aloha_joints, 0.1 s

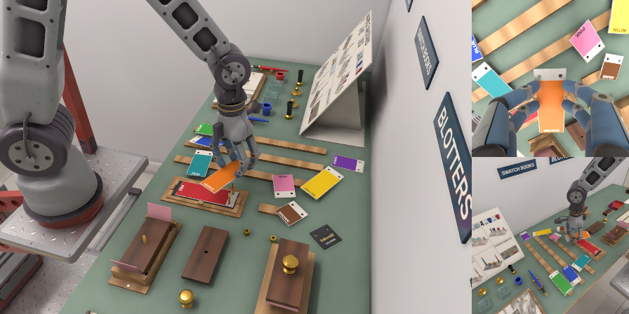R joints -28 14 130 -5 34 60, 658 180 934, 6 -3 -100, 89 -46 7, 34, tips 18 -23 147, 18 27 147, -18 27 147, -18 -26 147. Torso joints 384. Base. Camera 845 -433 1498, -22 73 -65, 96 29 0
[-0.487, 0.249, 2.263, -0.091, 0.590, 1.041, 0.27, 0.018, -0.023, 0.147, 0.018, 0.027, 0.147, -0.018, 0.027, 0.147, -0.018, -0.026, 0.147, 0.384, 0.000, 0.000, 0.000]

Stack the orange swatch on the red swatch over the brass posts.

[-0.448, 0.224, 2.311, -0.058, 0.595, 1.411, 0.15, 0.018, -0.013, 0.144, 0.018, 0.012, 0.143, -0.018, 0.011, 0.142, -0.018, -0.011, 0.143, 0.384, 0.000, 0.000, 0.000]
